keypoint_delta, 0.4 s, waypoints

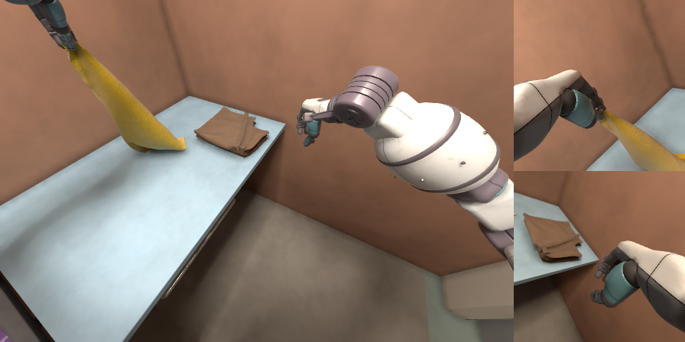R 160 352 466, -2 98 18, -12 -18 98, 31, tips 22 32 154, 30 84 155, 6 83 154. L -487 114 545, -28 90 33, 60 43 -67, 0, tips 21 -55 151, 31 -67 154, 6 -66 153. Base. Head 3 49. Camera 1406, 0 75 66, 100 0 0

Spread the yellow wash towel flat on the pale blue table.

R500499500500499505501501496t500500500i500500500m500500500 L481496433500500500500501500t505469484i497525487m501510495 B500500500
